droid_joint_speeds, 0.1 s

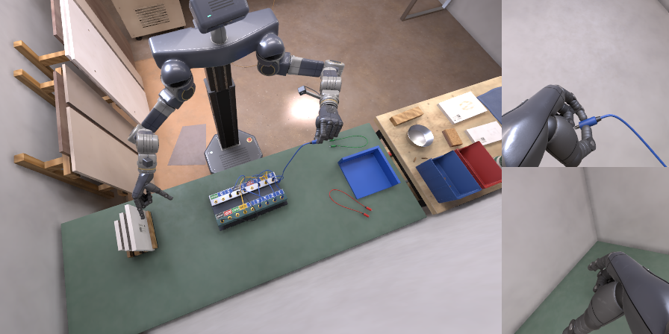R joints 66 65 -45 105 31 -88 93, 555 -431 1278, 73 22 -64, 29 -96 0, 72, tips 15 -12 123, 15 105 124, 7 43 74, -10 41 66, -21 39 60. L joints 61 87 -55 99 81 -33 13, 586 175 1434, 68 -47 -56, -50 26 -83, 1, tips 18 -35 106, 18 -57 108, 7 -46 62, -10 -43 55, -22 -42 51. Torso joints 694. Base. Camera 821 -166 2131, -32 13 -94, 35 94 1

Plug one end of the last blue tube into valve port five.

[0.00, 0.00, 0.00, 0.00, 0.00, 0.00, 0.00, 0.25, 0.000, 0.000, 0.000, 0.000, 0.000, 0.000, 0.000, 0.000, 0.000, 0.000, 0.000, 0.000, 0.000, 0.000, 0.000, 0.00, 0.00, 0.00, 0.00, 0.00, 0.00, 0.00, 1.00, 0.000, 0.000, 0.000, 0.000, 0.000, 0.000, 0.000, 0.000, 0.000, 0.000, 0.000, 0.000, 0.000, 0.000, 0.000, 0.000, 0.000, 0.000, 0.00]
